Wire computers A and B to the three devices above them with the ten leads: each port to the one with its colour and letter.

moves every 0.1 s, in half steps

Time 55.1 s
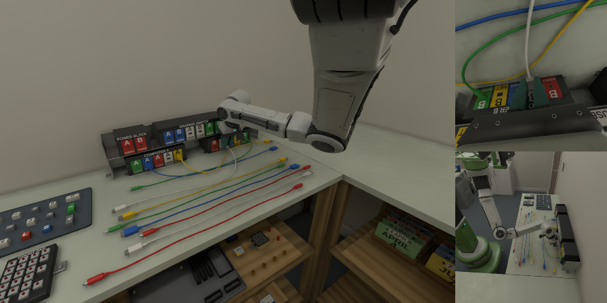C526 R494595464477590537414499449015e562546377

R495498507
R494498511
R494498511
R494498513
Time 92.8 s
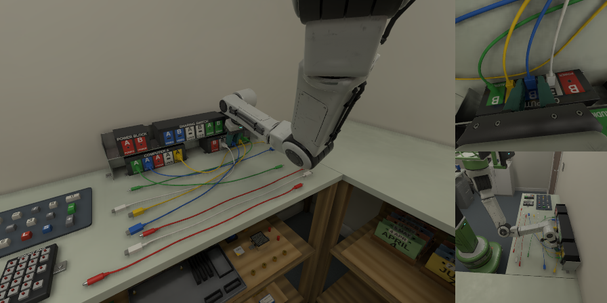C526 R501595471479591537414500449029e547554372

hold
hold
R508478487
R511458468500496500500
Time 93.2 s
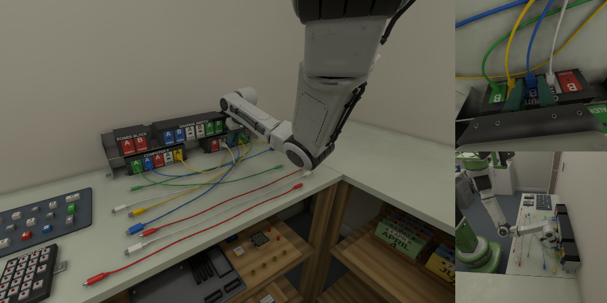C526 R502592469479590537414501449029e548554372

R497458442500486500500
R477470421498474500493
R463486409498466500500
R457496406500462500500e491528447
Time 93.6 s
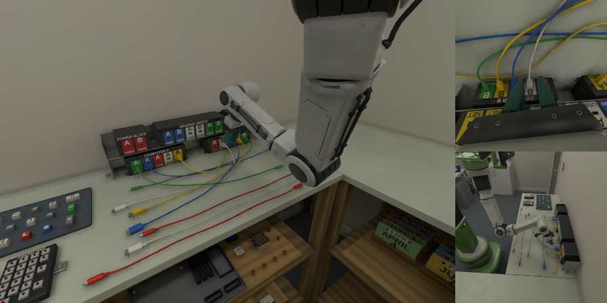C526 R498586455473591533423500436029e548560362

R453500406500460500500
R455500406500460500500
R454500404498460500500
R454500404498460500500
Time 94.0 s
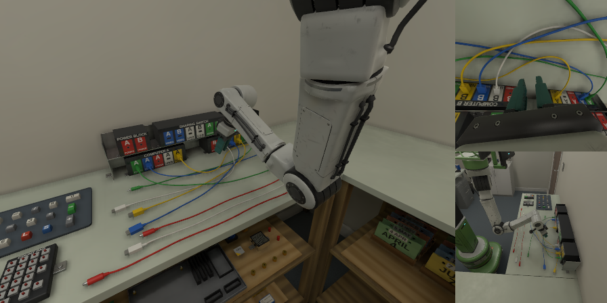C526 R488586433464590523447500415022e543565350

R455500406500460500500
R452500404500460500500
R454500404498462498500
R457500406498462498500
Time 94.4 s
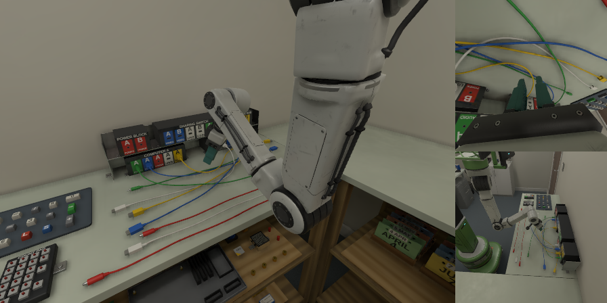C526 R478586413459591511473500404022e533569337

R457500406500460500500
R457500406500460500500
R457500406500462500500e428496430
R459502407498464498500e437492433
